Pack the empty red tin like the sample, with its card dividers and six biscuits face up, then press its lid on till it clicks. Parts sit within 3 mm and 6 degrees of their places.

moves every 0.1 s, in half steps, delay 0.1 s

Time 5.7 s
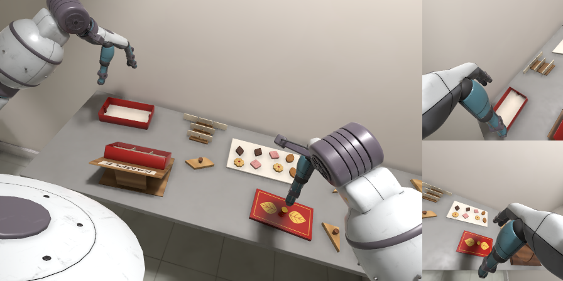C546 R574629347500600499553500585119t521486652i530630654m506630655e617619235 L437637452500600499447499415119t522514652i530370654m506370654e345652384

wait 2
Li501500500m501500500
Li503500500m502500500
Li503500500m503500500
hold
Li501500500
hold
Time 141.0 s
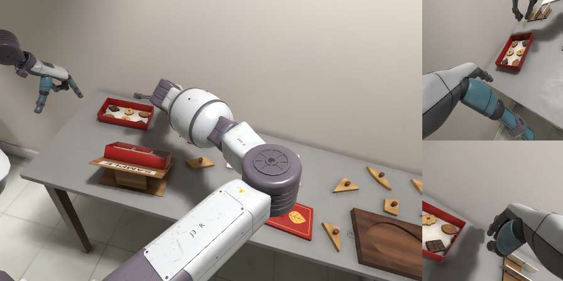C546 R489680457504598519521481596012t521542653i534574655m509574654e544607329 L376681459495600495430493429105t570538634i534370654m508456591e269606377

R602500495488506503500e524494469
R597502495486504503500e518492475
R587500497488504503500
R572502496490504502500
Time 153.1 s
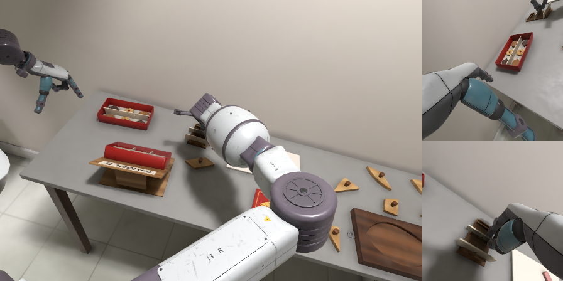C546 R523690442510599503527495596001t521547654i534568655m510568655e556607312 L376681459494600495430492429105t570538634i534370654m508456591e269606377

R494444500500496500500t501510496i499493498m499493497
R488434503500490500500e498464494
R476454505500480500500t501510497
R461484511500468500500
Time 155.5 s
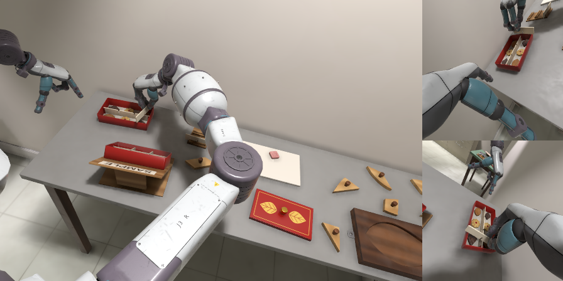C546 R455678461498599510407494535000t521548653i534566655m509567654e522625349 L376681459494600495430492429105t570538634i534370654m508456591e269606377

R405502526499472498500e406508556
R417500523500478500500e415504546
R438502517500484500500e435502531
R457502511502490499500
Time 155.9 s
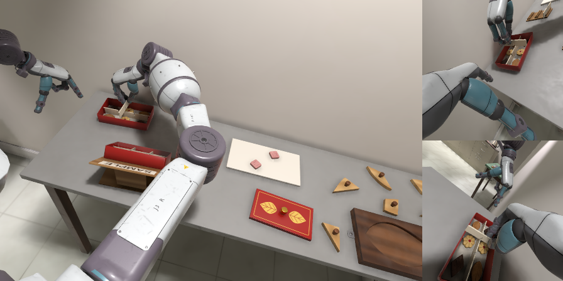C546 R435679467496600509401495516000t521548653i534566655m509567654e504627360 L376681459494600495430492429105t570538634i534370654m508456591e269606377

R481500506m500496499
hold
R503500501500500500500
hold
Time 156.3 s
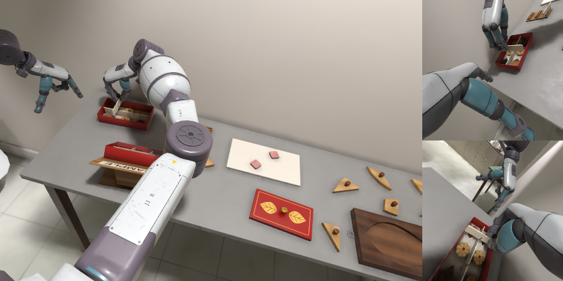C546 R431679468496599509401495513000t521548653i534566655m509567655e501627361 L376681459494600495430492429105t570538634i534370654m508456591e269606377

hold
R497506503500502500500
R494512507
R494518507500502500500
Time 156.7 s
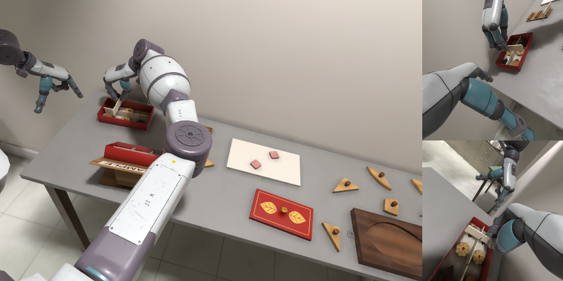C546 R431679468496600509401495514000t521548653i534566655m509567655e501627361 L376681459494600495430492429105t570538634i534370654m508456591e269606377

R498524505
R501526502
R500526500m499495497
R500524500
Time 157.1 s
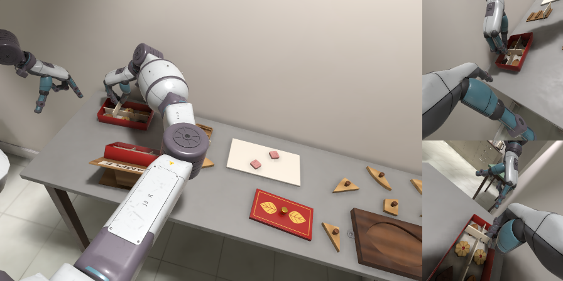C546 R431684469496600509401495514000t521548653i534566655m509567655e499630361 L376681459494600495430492429105t570538634i534370654m508456591e269606377

R500524500
R500520500
R502516499e502502499
hold
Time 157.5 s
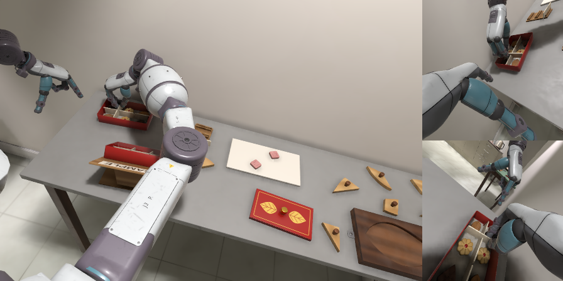C546 R431689469496600509401495514000t521548653i534566654m509567655e499633361 L376681459494600495430492429105t570538634i534370654m508456591e269606377

hold
hold
Rt501505498i499497499m500497499
Rt501500500i500499500m500499500
R500498500t500499500i500501500m500501500
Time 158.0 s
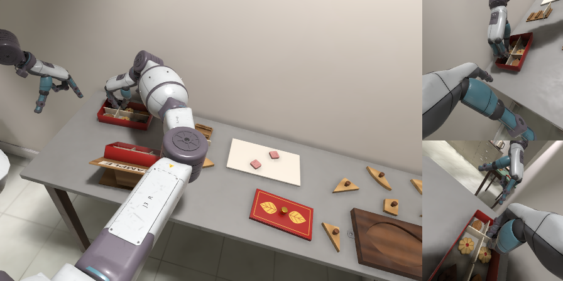C546 R431690469496600509401495514000t521547653i534566655m509567655e499633361 L376681459494600495430492429105t570538634i534370654m508456591e269606377

hold
Rt500499500i500501500m500502500
Ri500502500
R500498500t500495500i500505500m500505500
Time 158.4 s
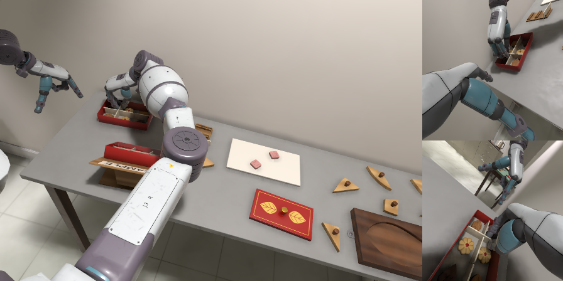C546 R431690469496600509401495514003t521545653i534568655m509569655e499633361 L376681459494600495430492429105t570538634i534370654m508456591e269606377

R500494500t500495500i500507500m500506500
R500482500t500497500
R504468498500502500500
R520462492500512500500
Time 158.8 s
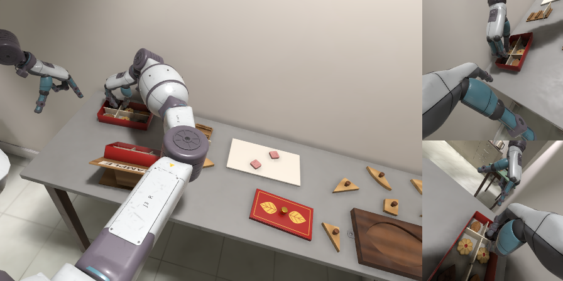C546 R431686469497599509401495515013t521541653i534574655m509575655e500631361 L376681459495600495430492429105t570538634i534370654m508456591e269606377

R541464483500522500500
R559478476501530502500e585472461
R566492471501536502500
R568498470499538503500
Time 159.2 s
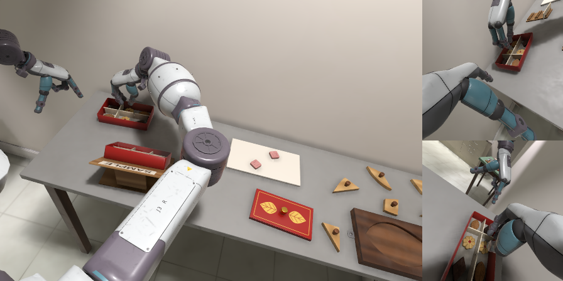C546 R443681464499599510407495536013t521541653i534575655m509575655e517625353 L376681459495600495430493429105t570538634i534370654m508456591e269606377

R568498470499536503500
R568502470500536500500e571468447
R568500470500536500500e562458451
R568498470500536500500e557458449
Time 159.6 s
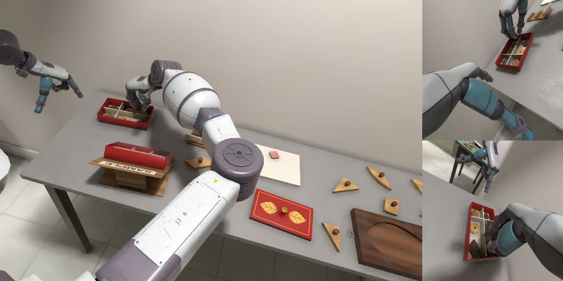C546 R457681458501600510421495561013t521541653i534575655m509575655e533618341 L376681459495600495430493429105t570538634i534370654m508456591e269606377

R568498472500536500500e550456449
R568500472500538500500e545456451
R568500472498538501500e540458451
R566498471498536501500e535458453
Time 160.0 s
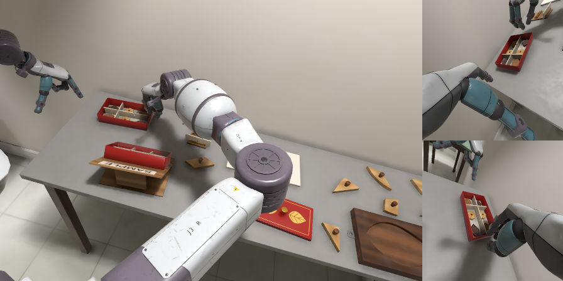C546 R473681451504600509441495581013t521541653i534575655m509575655e543609330 L376681459495600495430493429105t570538634i534370654m508456591e269606377

R567496473500536500500e532458452 L500500500
R568500472500536500500e529466456
R568500472500538500500e525470460
R568500470500538500500e525476460
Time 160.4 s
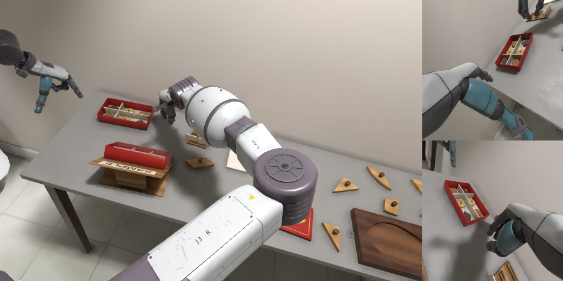C546 R488681445506600508466495594013t521541653i534575655m509575655e550602321 L376681459495600495430493429105t570538634i534370654m508456591e269606377

R568498472500538500500e522480463
R568500472499536498500
R567500473499536498500
R567500473500538500500e519492466
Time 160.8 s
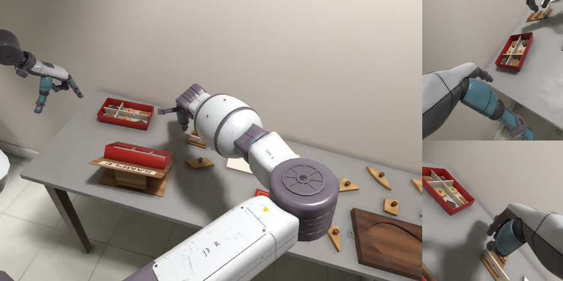C546 R503681438508600506493495600013t521541653i534575655m509575655e555599312 L376681459495600495430493429105t570538634i534370654m508456591e269606377

R567498473500536500500e517490467
R561498475497534499500e514496475
R553502476497530499500e509496481
R541500483499522498500
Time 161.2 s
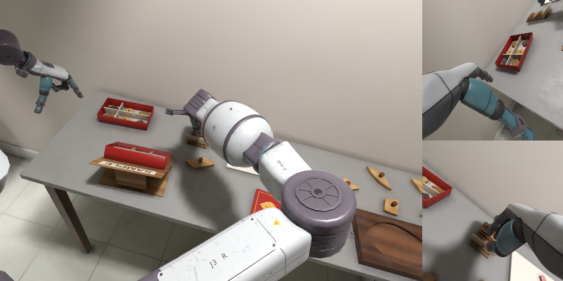C546 R516680433509600503519495598013t521541653i534575655m509575655e558598306 L376681459495600495430493429105t570538634i534370654m508456591e269606377

R528502489499514498500
R513500495500508500500
R504500498
hold
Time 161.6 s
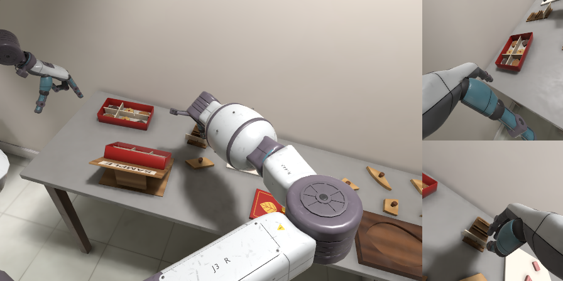C546 R520680431509600503526495596013t521541653i534575655m509575655e559598304 L376681459495600495430492429105t570538634i534370654m508456591e269606377

hold
R499512498499500498500
R498524496
R498532496
R499532498500502500500e499514507
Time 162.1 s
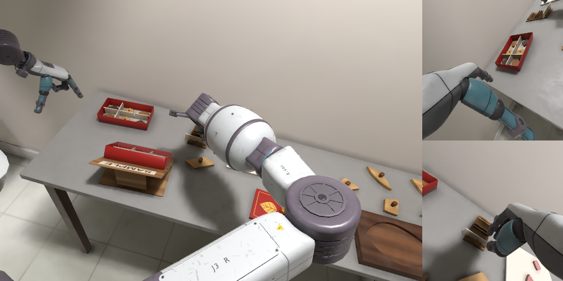C546 R520684431510599502526495596013t521541653i534575655m509575655e559600305 L376681459494600495430492429105t570538634i534370654m508456591e269606377

R500528500e499508507
R500520500
R500512500
hold
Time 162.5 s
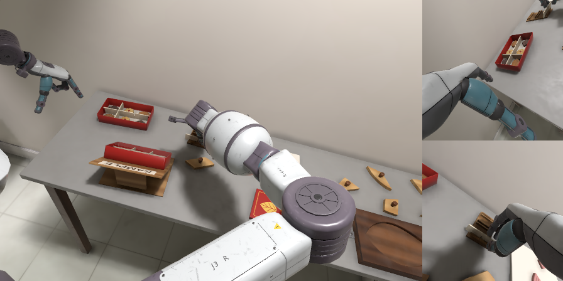C546 R520689430510599502527495596013t521541653i534575655m509575655e559602306 L376681459494600495430492429105t570538634i534370654m508456591e269606377

hold
hold
Rt500503501i500496500m500495500
Rt500505501i500494500m500494500
Rt500505500m500494500
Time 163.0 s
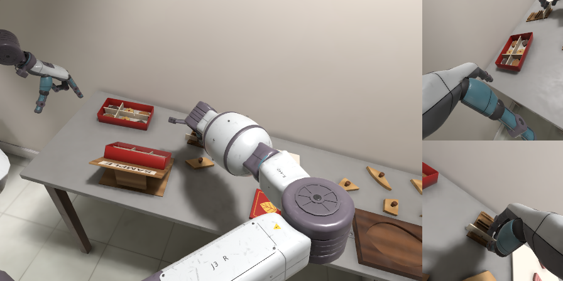C546 R520690430510599502527495596012t521542653i534574655m509574655e559602306 L376681459494600495430492429105t570538634i534370654m508456591e269606377

Rt500507499i499494499m500494499
Rm500497499
Rt500505498i499498499
Rt501508497i499497499m499497498
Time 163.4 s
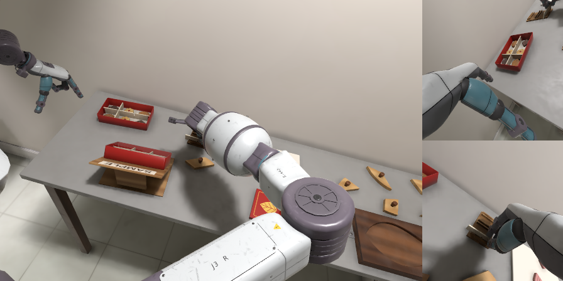C546 R520690430510599502527495596000t521547654i534568655m509568655e559602306 L376681459494600495430492429105t570538634i534370654m508456591e269606377

Rt501512496i499495498m499495497
R500492500
R500476500t501510497
R498456501500498500500
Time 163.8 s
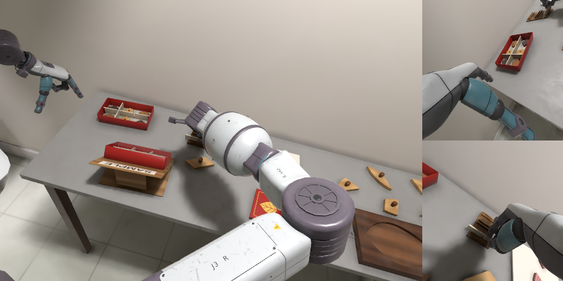C546 R520689430510599502527495596000t521549653i534568654m509568654e559602306 L376681459494600495430492429105t570538634i534370654m508456591e269606377

R494436500500494500500e496462491
R487442505500486500500
R475468512500474500500
R468492517500466500500
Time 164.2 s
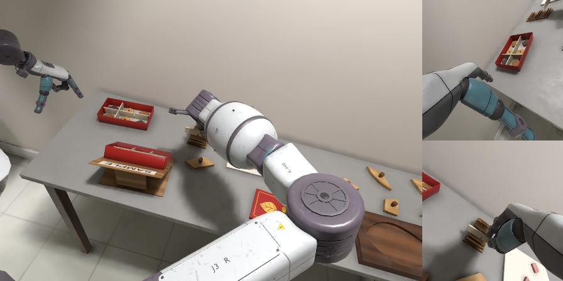C546 R518677431510599503519495598000t521549653i534568654m509568654e558596304 L376681459495600495430493429105t570538634i534370654m508456591e269606377

R468502517500464500500
R468502517500464500500
R466500516500462500500e495506513
R464500517500462500500e493508516
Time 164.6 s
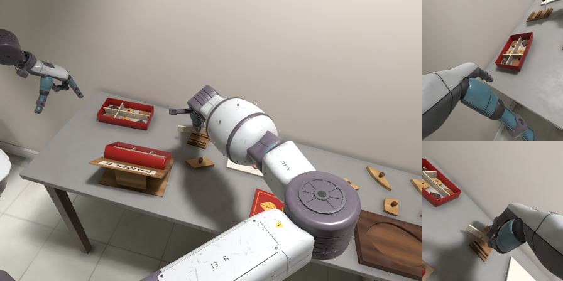C546 R511677435509599505495495600000t521549653i534568654m509568654e558597306 L376681459494600495430492429105t570538634i534370654m508456591e269606377

R465502519501464502500e492512518
R465504519499464503500
R465502519498464501500
R461502520500464500500
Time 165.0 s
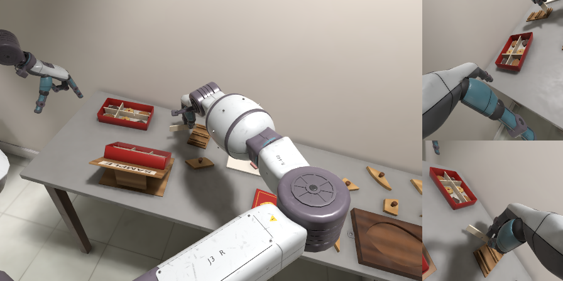C546 R502677439507599507464496593000t521549653i534568654m509568654e556601312 L376681459494600495430492429105t570538634i534370654m508456591e269606377

R456504520501462502500
R457502522501462502500
R455502523500464500500e479536539
R453502523500464500500e474534543
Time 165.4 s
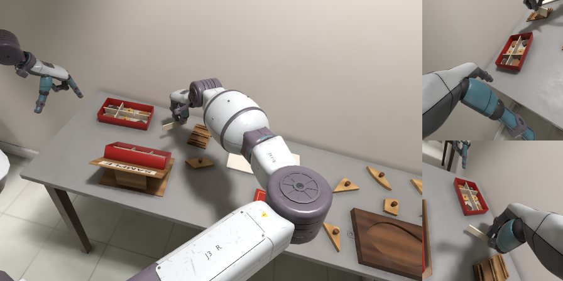C546 R493678444504600509439495579000t521549653i534568654m509568654e552610319 L376681459494600495430492429105t570538634i534370654m508456591e269606377

R452502524500464500500e470536547
R449502528500464500500e464538549
R445502529500462500500e456532555
R439504531500462500500
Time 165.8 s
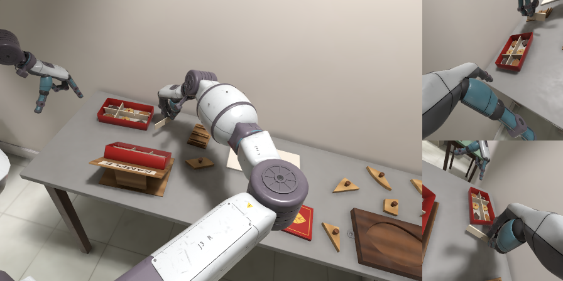C546 R483678449502599510422495563000t521549653i534568654m509568654e547616327 L376681459494600495430492429105t570538634i534370654m508456591e269606377

R434504534500464500500
R426506537500464500500
R422504541500464500500e417518573
R418504542499466498500e407510573
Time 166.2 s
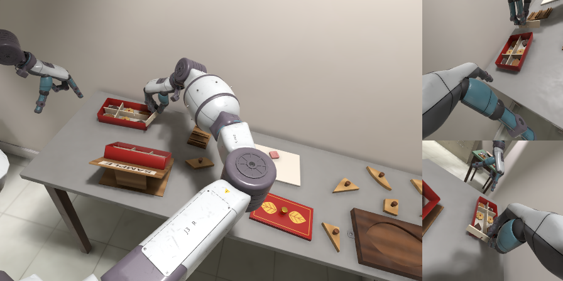C546 R466679457498599510406495535000t521549653i534568654m509568654e529624344 L376681459494600495430492429105t570538634i534370654m508456591e269606377

R421502539499472498500e408508566
R433502532500478500500e421506550
R453502523500484500500
R474500515502492499500
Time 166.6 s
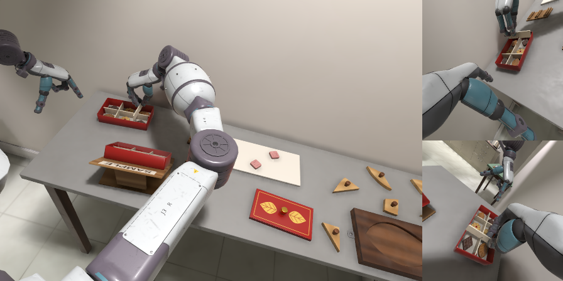C546 R451679465496600509401495515000t521549653i534568654m509568654e511625356 L376681459494600495430492429105t570538634i534370654m508456591e269606377

R490502506
hold
hold
hold
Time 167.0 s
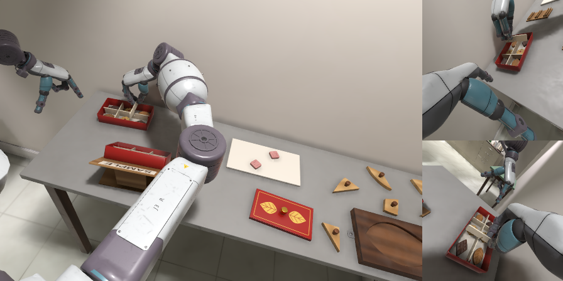C546 R448679467496599509401495513000t521549653i534568654m509568654e509626357 L376681459494600495430492429105t570538634i534370654m508456591e269606377

R498508501497498499500
R496516500
R496524502
R501528502
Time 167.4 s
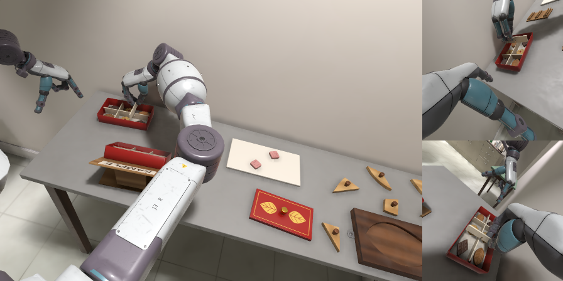C546 R448682467497600508401496512000t521549653i534568654m509568654e508627358 L376681459495600495430492429105t570538634i534370654m508456591e269606377

R500530500
R499530498
R499524498
R500518500
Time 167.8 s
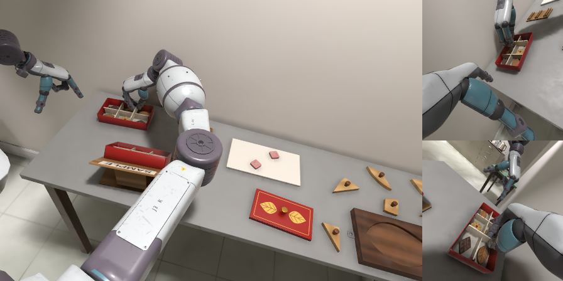C546 R448688467497600508401496512000t521549653i534568654m509568654e508631357 L376681459494600495430492429105t570538634i534370654m508456591e269606377

R500510500
Re499496503
hold
hold
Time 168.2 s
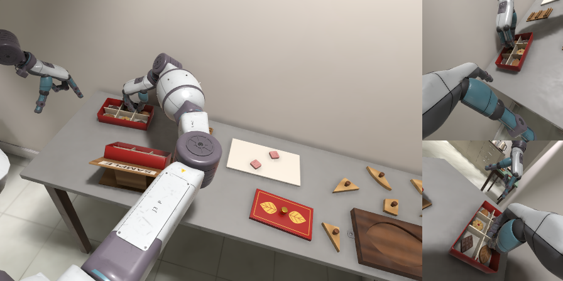C546 R448690467497600508401496512000t521549653i534568654m509568654e508631357 L376681459494600495430492429105t570538634i534370654m508456591e269606377

R498500501t500507498m500497499
R500498500t500502499i500499499m500499499
R500498500t500499500i500501500m500501500
hold
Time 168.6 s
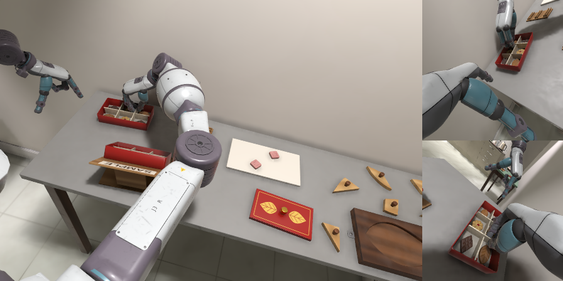C546 R448690467497600508401496512000t521548653i534568654m509568654e507631358 L376681459494600495430492429105t570538634i534370654m508456591e269606377

Rt500499500i500501500m500501500
Ri500501500m500501500
R500498500t500497500i500503500m500503500
R500494500t500493500i500507500m500507500
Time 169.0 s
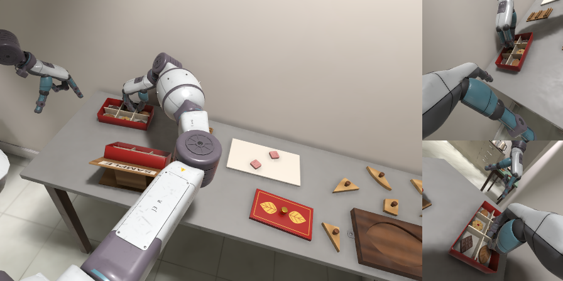C546 R448690467497600508401496512003t521547653i534570654m509570654e507631358 L376681459494600495430492429105t570538634i534370654m508456591e269606377

R500482500t500490500i500510500m500510500
R504470498t501488500i500511500m500511500
R522462485499500498500t501490500i500510500m500510500
R542462470496502495500e545468477
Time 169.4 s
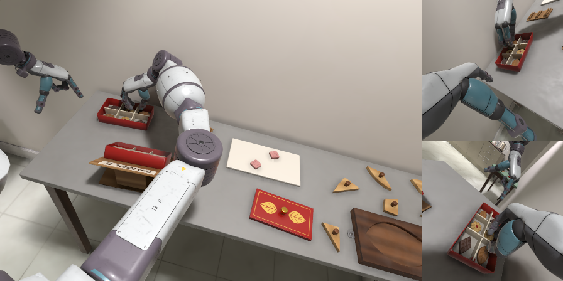C546 R448686467497600508401496512022t521537653i534579654m509580654e508629357 L376681459495600495430492429105t570538634i534370654m508456591e269606377

R563476455495502493500e565470463
R576492443496502491500e576478454
R583500440496502491500e578484447
R583498440494504492500e569484448
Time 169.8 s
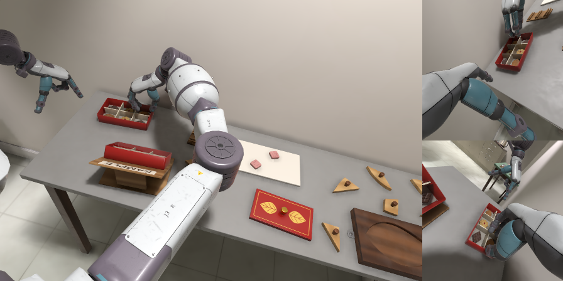C546 R461681457502600506401501513034t522531653i534585654m509586654e521624350 L376681459495600495430493429105t570538634i534370654m508456591e269606377

R583498440494504492500e565484447
R583500438494504492500e562486446
R583500438495502493500e561490443
R583498440495502493500e556492442
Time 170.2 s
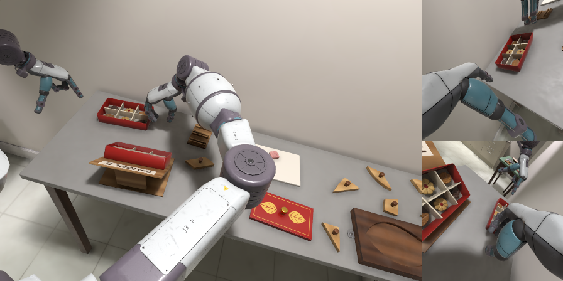C546 R481681442510599503402509516034t522531653i534585654m509586654e540620334 L376681459495600495430493429105t570538634i534370654m508456591e269606377

R584500442496504495500e552488442
R582500441496504495500e550490438
R583498440497504497500e548496439
R583502440495504498500e545498436
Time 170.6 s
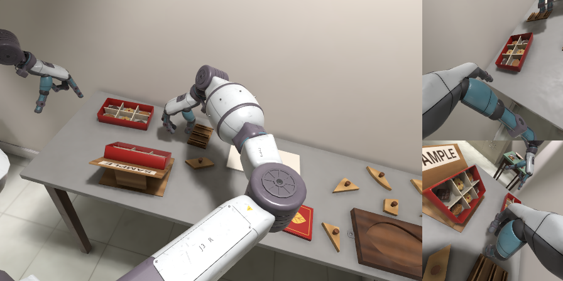C546 R500680429514599501403513518034t522531653i534585654m509586654e552618320 L376681459495600495430493429105t570538634i534370654m508456591e269606377

R584498442e542494433
R583500440497502497500e539496432
R583500440497504497500e536500435
R583500440e534502434
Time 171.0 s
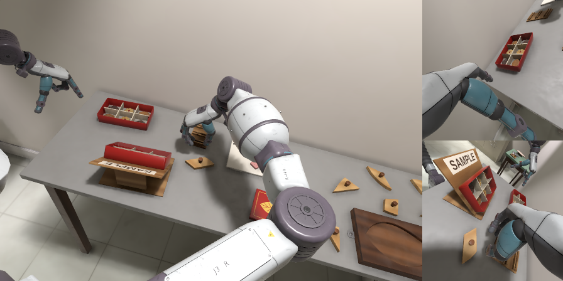C546 R518680415515599498403515521034t522531653i534585654m509586654e561617305 L376681459495600495430493429105t570538634i534370654m508456591e269606377

R585500439498502501500e531502433
R583500440499504503500e528500432
R583502440499504503500e525504436
R585502437499504503500e524506432
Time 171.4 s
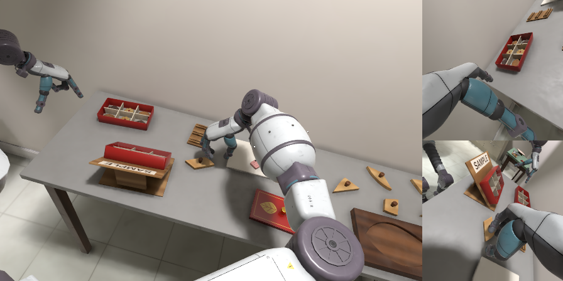C546 R537680402514599498404514523034t522531653i534585654m509586654e568618290 L376681459495600495430493429105t570538634i534370654m508456591e269606377

R585502437499504503500e520506433
R585502439499504503500e517508441
R585502439500502504500e514504445
R583504440500502504500
